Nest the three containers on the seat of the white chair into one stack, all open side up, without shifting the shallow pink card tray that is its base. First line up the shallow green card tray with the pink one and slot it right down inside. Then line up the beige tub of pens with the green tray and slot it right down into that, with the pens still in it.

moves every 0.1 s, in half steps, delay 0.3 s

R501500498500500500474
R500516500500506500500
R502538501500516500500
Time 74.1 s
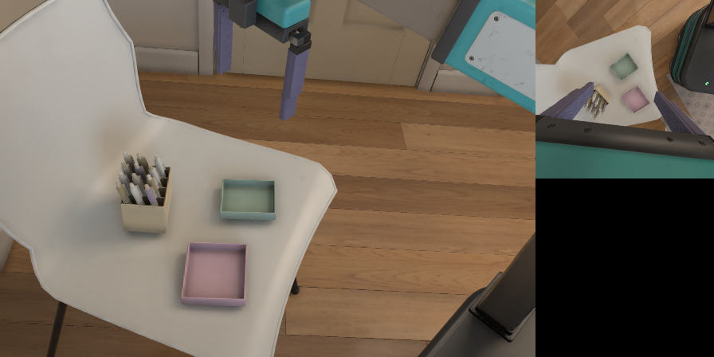C548 R507627402500600500570500429128e528560387

R503566504500526500500
R504590505500536500500
R504604505500542500500
R504604505498544499500
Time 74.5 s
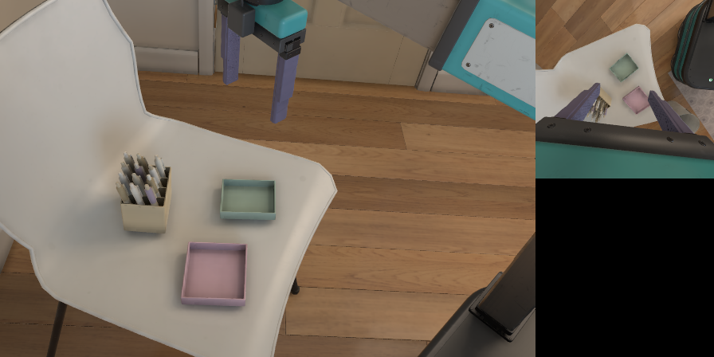C548 R507635403500600500562500422102e528566387

R503604506498542499500
R505604507501542498500
R505604507501542498500
R503604506500542500500
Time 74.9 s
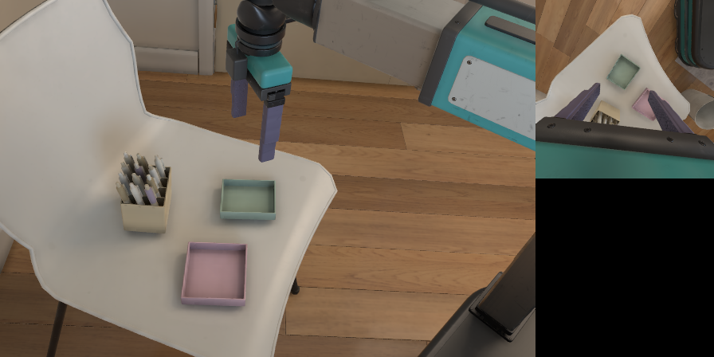C548 R508657404501600499535499406102e528585389

R503588504500536500500
R504562502500526500500
R502532501500514500500
R500512500
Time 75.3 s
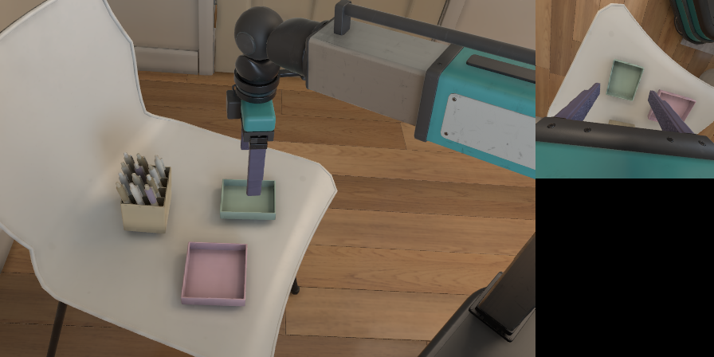C548 R509679405501600498505498400102e528603391

R500502500
hold
R501500498
R499508497
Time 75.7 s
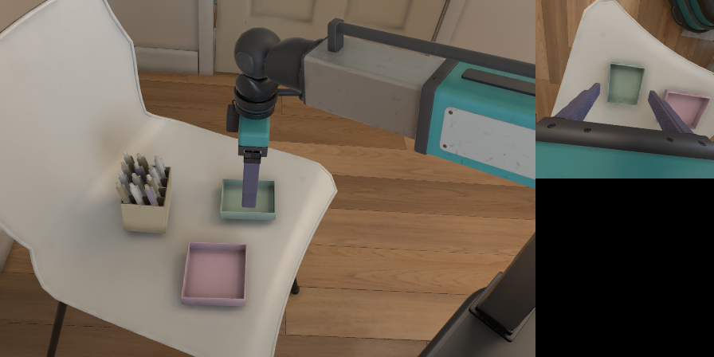C548 R509683406501600498499498400102e528607392

R499524497501500498500
R499538497500500496500
R501544498500500496500
R503538499
R503528499
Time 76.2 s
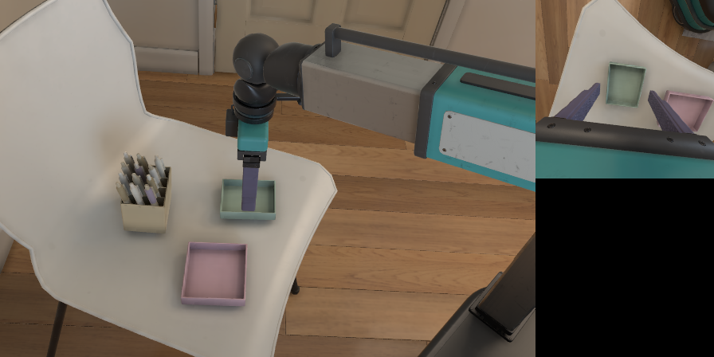C548 R509687405503600498499498400102e527611391

R500516500
R500506500
hold
hold
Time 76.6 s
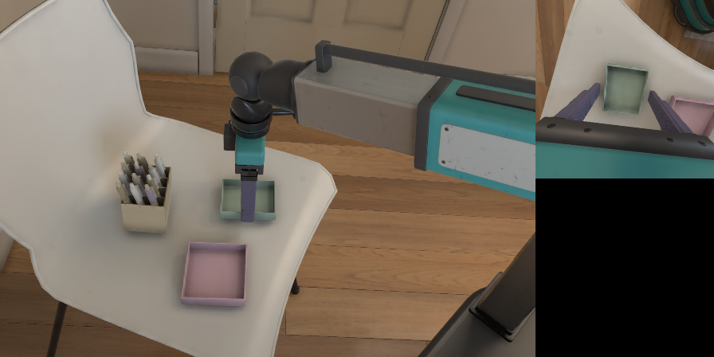C548 R509694405504600498499498400102e526616392

R501500498501498498480
hold
R500500500500500500500
hold
hold
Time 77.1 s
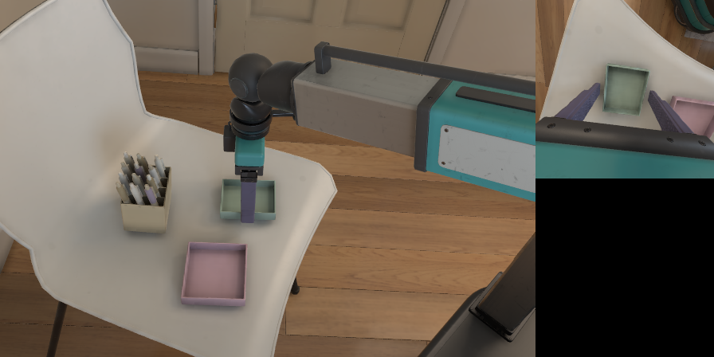C548 R509694405504600499500499400102e526617391

hold
R500484500
R500468500
R498456499
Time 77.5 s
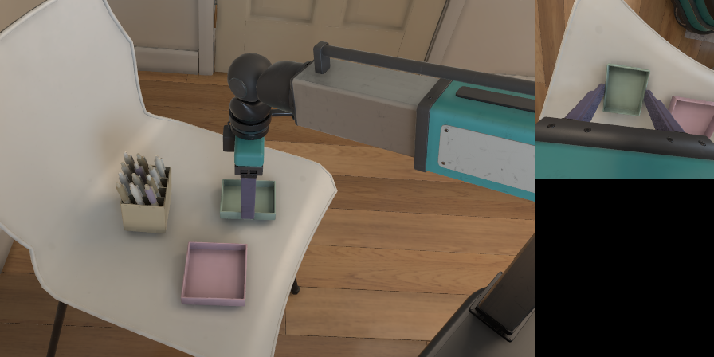C548 R509694405504600498499498400083e526617392

R498458499
R500472500
hold
R501500498
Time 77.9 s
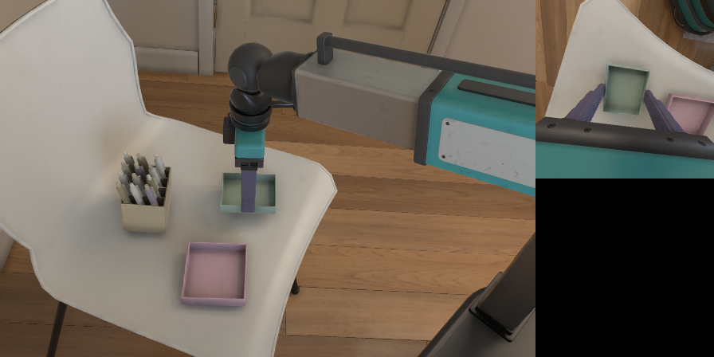C548 R509687406504600499500499400083e526609392

hold
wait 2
R497500485500484500500
R490500468499466502500
R483498450499448502500
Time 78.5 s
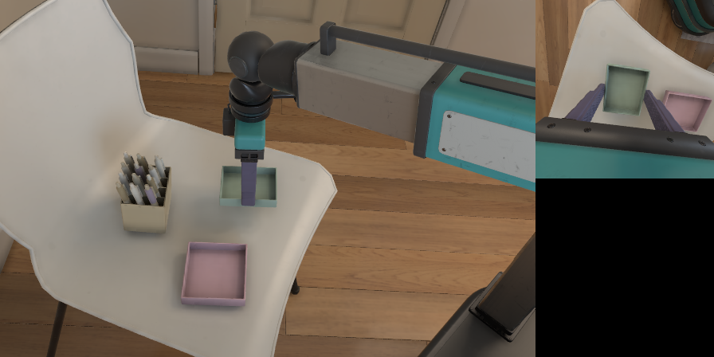C548 R509684406504600498499499400083e526608391

R480498440498436504500
R481500433498430504500
R479500432498430504500
R479500432498430504500
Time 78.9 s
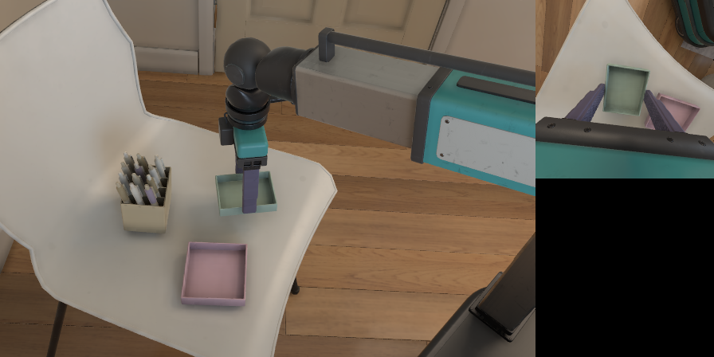C548 R505684396503600499534498406083e524608383

R481500433496430503500
R481500433495428502500
R479502432495428502500
R480504431496430503500
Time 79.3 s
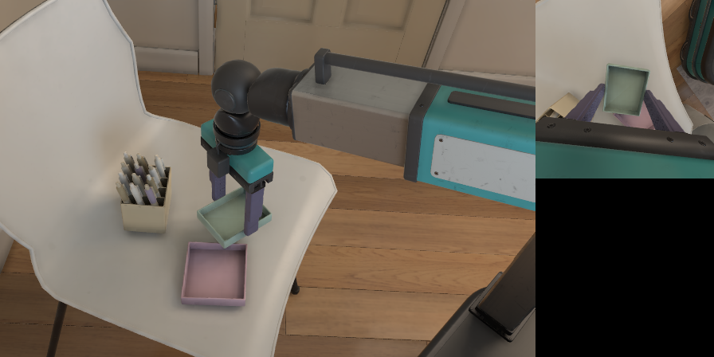C548 R502684384502600499572498431083e522608371

R483506434496434503500
R487510452497448501500
R493514471498464499500
R496510486498482499500
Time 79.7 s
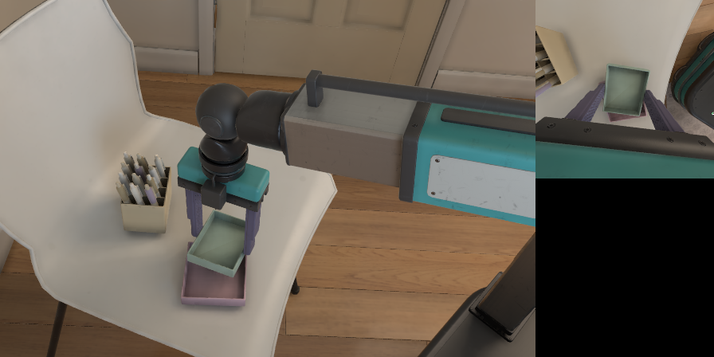C548 R497684369502600497597498477083e519608360

hold
hold
hold
hold
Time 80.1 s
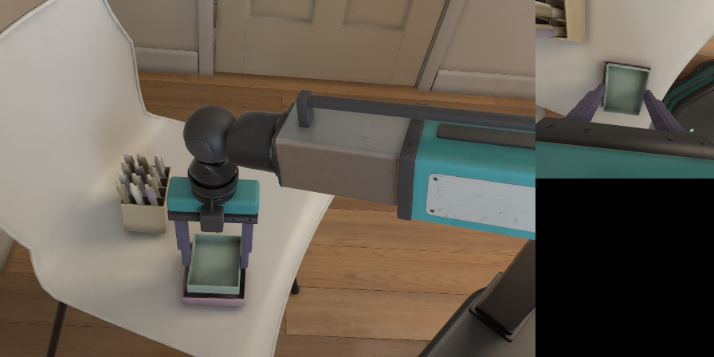C548 R496686364503600497600497499083e517610357

R501506498499500502500
R501510498
R501512498
R501512498
R501512498
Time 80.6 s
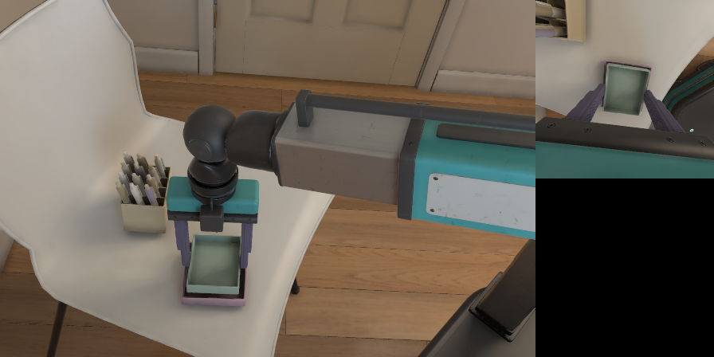C548 R496687364502600496600498499083e517611357

R501512498
R501512498
R501512498
R501512498
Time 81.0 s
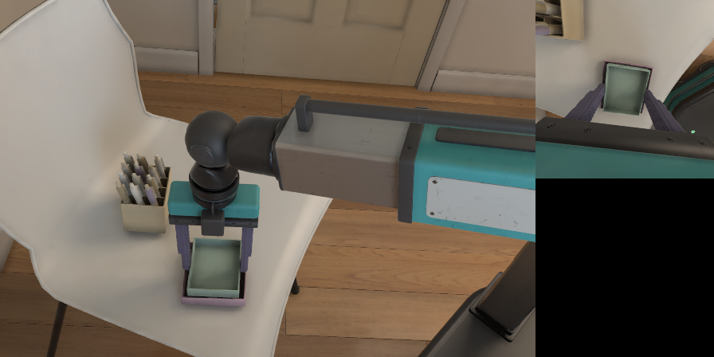C548 R496689364502600496600498499083e517613357

hold
hold
R500500500
hold
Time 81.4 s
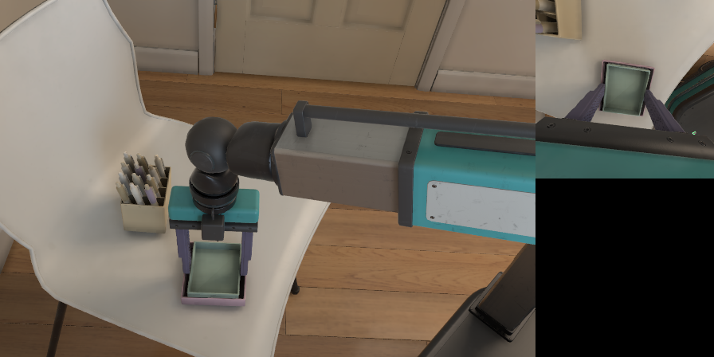C548 R496692364502600496600498499083e517615357

R500502500500500500509
hold
hold
hold
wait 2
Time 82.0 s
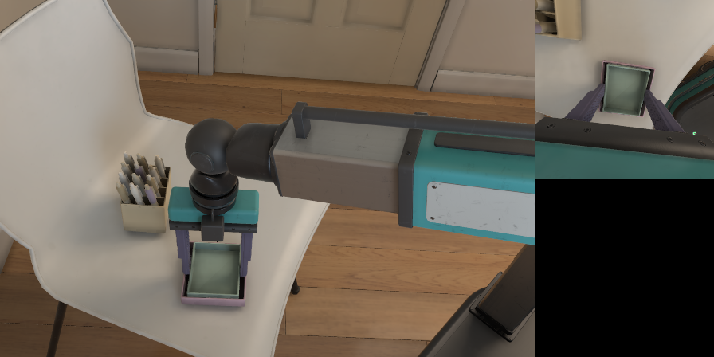C548 R496692364502600496600498499092e517615357

R500476500
R499448502500500500519
R497422505502500501500
R493408510
R482402520503500504500
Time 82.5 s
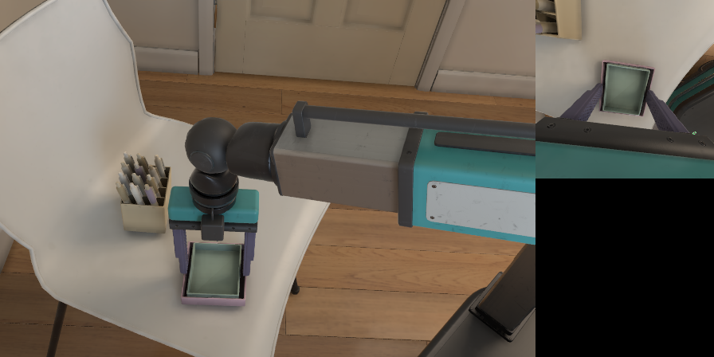C548 R496689364502600496600498499092e517610357

R470410531503500504500
R454430548504500502500
R438452562504500502500
R427474572504500505500
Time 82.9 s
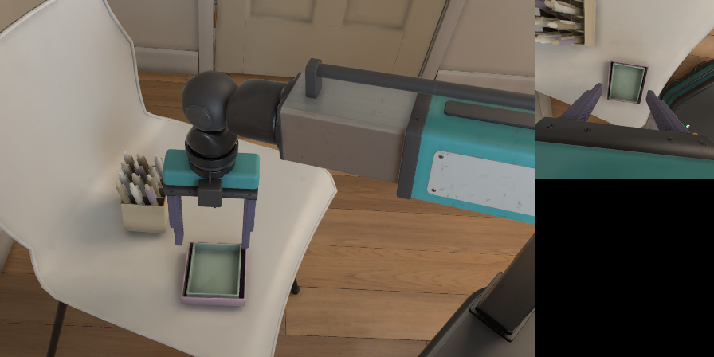C548 R493669367501600497600499499111e515593360

R426486576504500505500
R426496576504500505500
R428502571504500505500
R443504556504500505500
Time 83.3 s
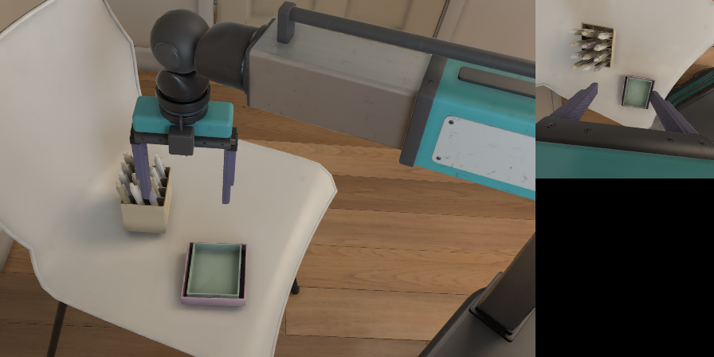C548 R479660381498600500600502499111e502587372

R462502537
R482500517
R495500504
R501500498502500501500
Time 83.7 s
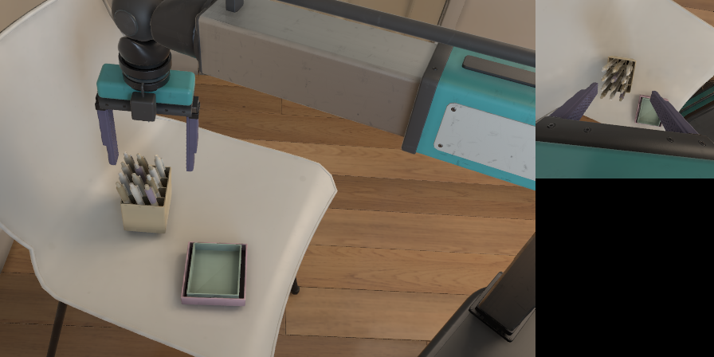C548 R466660395496600502600504499111e491588382

hold
R501506498
R500528500
R497552501
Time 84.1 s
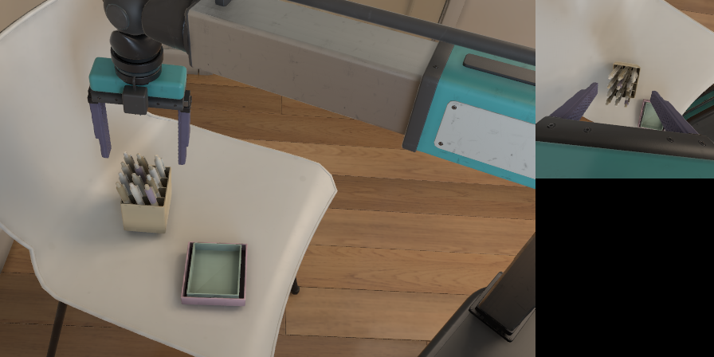C548 R464660396496600503600504499111e490588382

R497570501
R497576501
R496578503502502501500
R496574503
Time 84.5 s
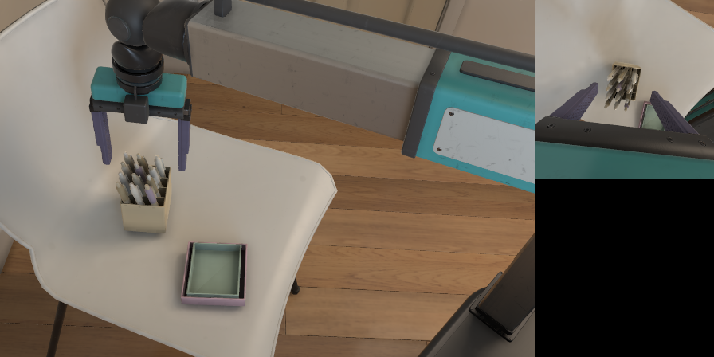C548 R464667396496600503600504499111e490596383

R497558501
R500540500
R500518500
R501506498
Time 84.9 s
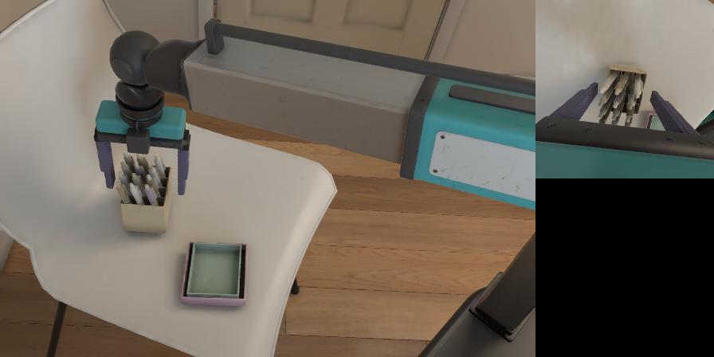C548 R463683397496600503600504498111e489609383

hold
hold
R500500500500500500460
hold
hold
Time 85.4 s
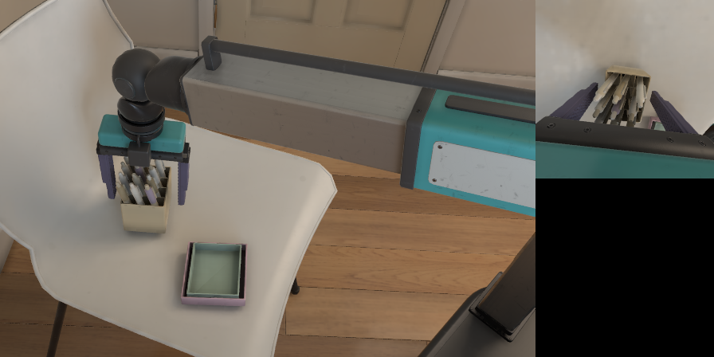C548 R463687397496600503600504498111e489611383

hold
hold
hold
hold
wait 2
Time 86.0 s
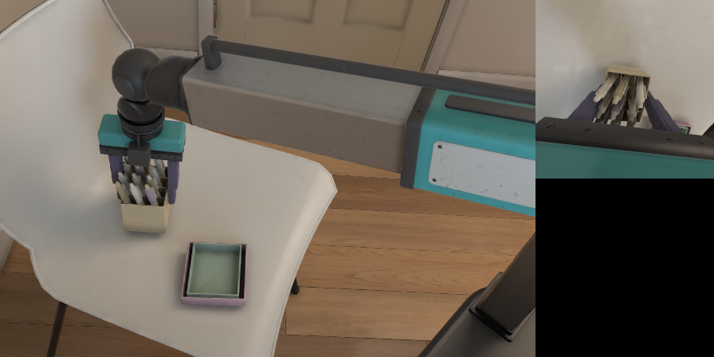C548 R463687397496600503600504498074e489611383

hold
R501482498
R504462497
R504448497
R504448497
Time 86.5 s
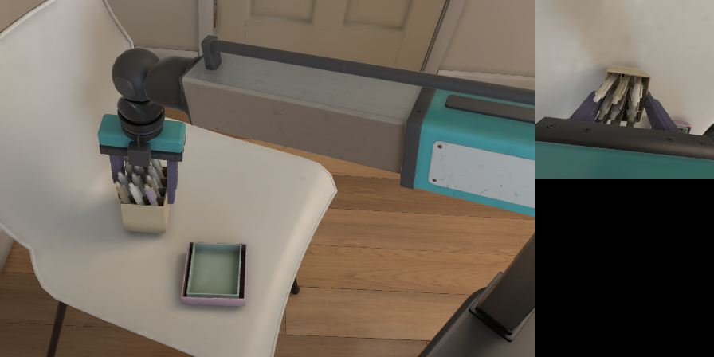C548 R463687397496600503600504498075e489610383

R501466498
R501486498
hold
hold
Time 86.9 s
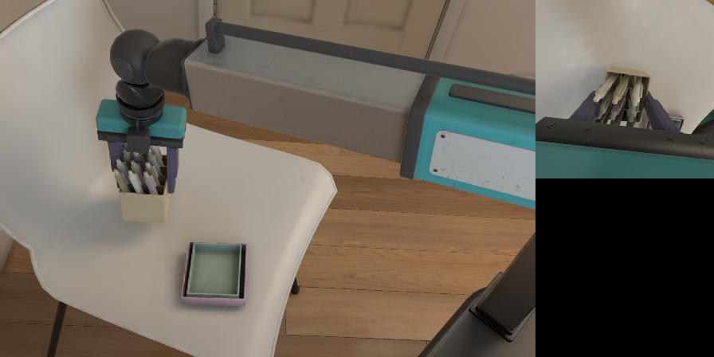C548 R464677397496600503600505498075e490602382

R518498483498500499500
R539498462
R559498441497500496500
R573498428496500495500
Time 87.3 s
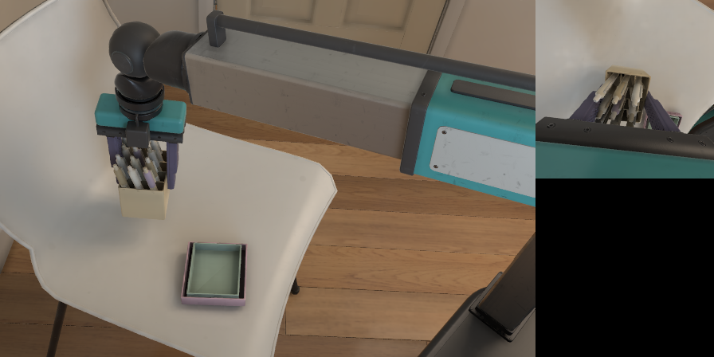C548 R465676395496600503600504498075e491602382

R577498423496500495500
R578498422496500495500
R576500421495500493500
R574504424495500493500
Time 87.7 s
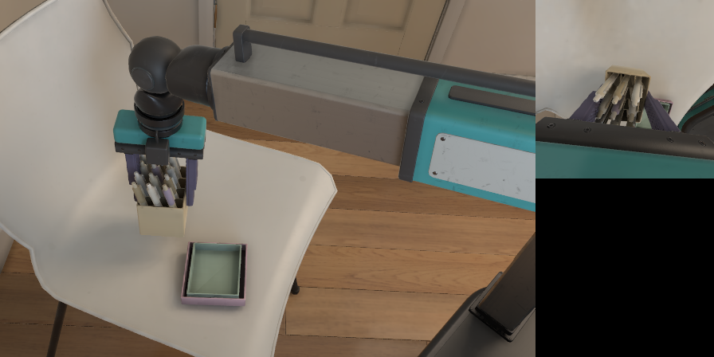C548 R477676383498600501600502498075e503601370

R557510444496500495500
R534514466496500498500
R514510487
hold
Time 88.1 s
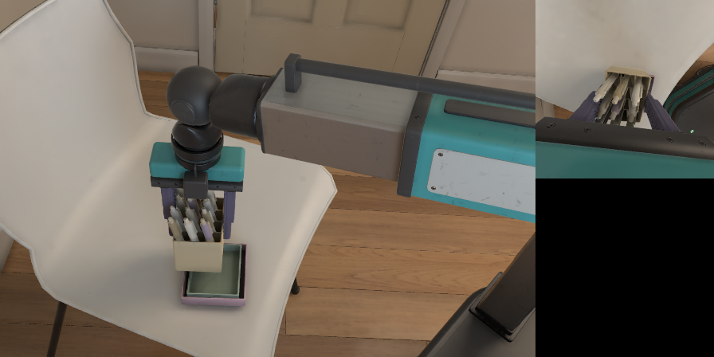C548 R494677366502600498600498498075e516602358

R500500500
hold
R501500498
R501504498
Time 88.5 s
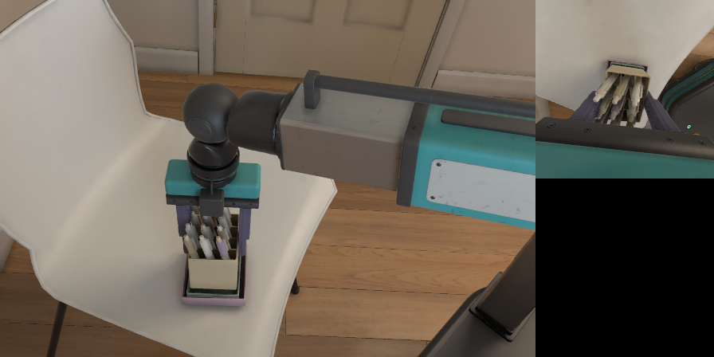C548 R495678365503600497600497498075e517603357

R501508498
R500510500
R501510498
R501510498
R501510498
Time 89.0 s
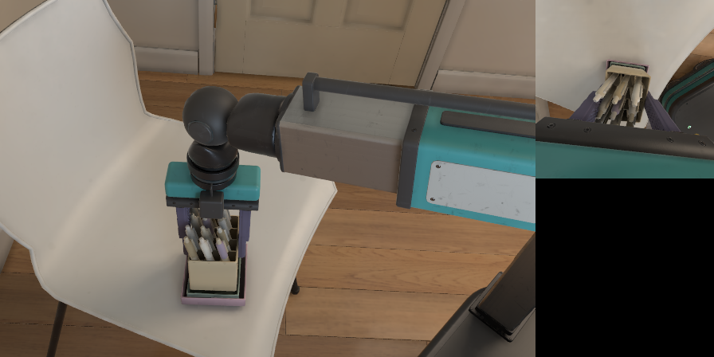C548 R495680365503600497600497498075e517604357

R501510498
R501510498
R500510500
R500510500
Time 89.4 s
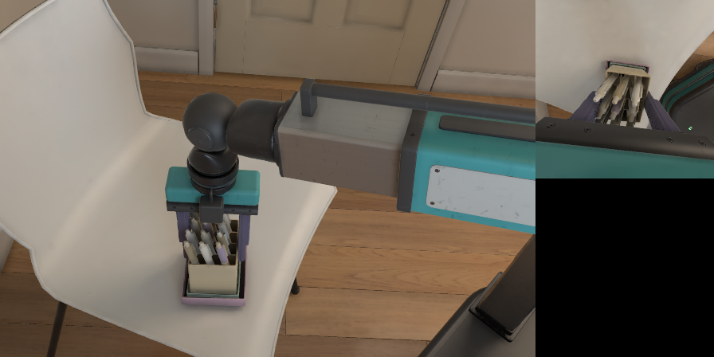C548 R495682364503600497600497498075e517606357

hold
hold
hold
hold
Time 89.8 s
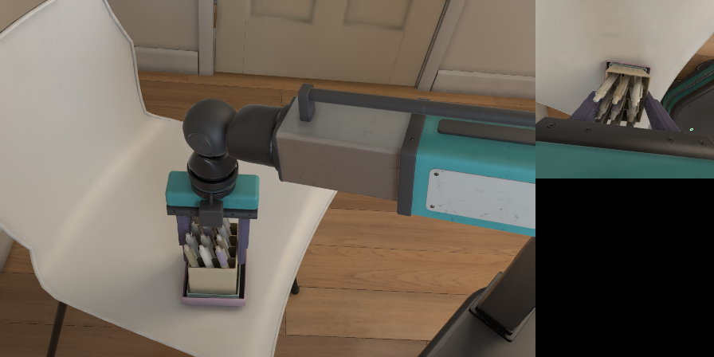C548 R495684364502600497600497498075e517608357

hold
R501500498
hold
hold
R501502498500500500514
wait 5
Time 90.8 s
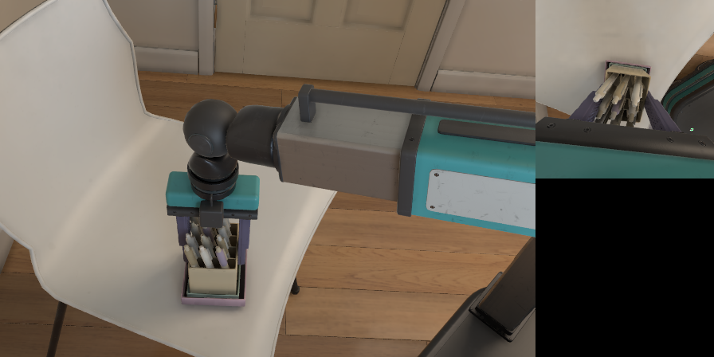C548 R495684364502600497600497498088e517608357

R501496498500500500522
R500482500
R499460502
R499434502
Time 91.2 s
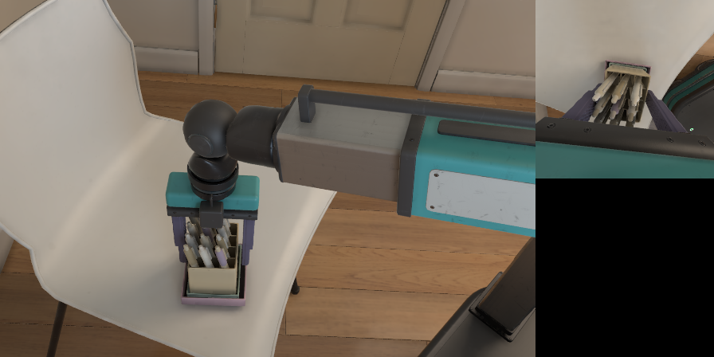C548 R495684364503600497600497498109e517608357

R499412502
R499404502
R498408504
R499424502
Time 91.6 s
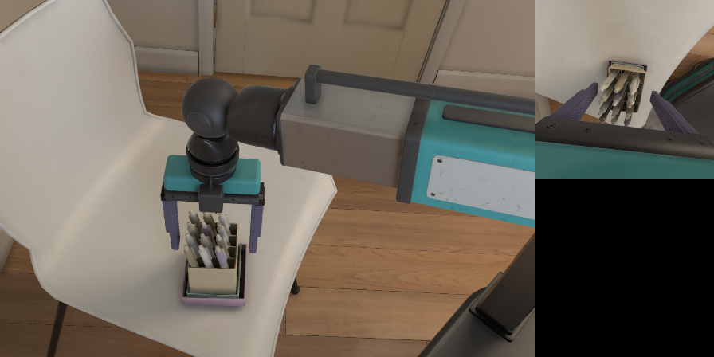C548 R495671365502600497600498498111e517597357

R499444502
R500472500
hold
hold
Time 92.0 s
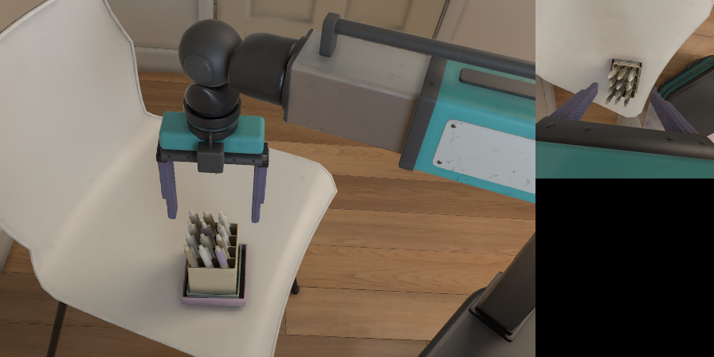C548 R495653365502600497600498498111e517583358

hold
hold
hold
hold
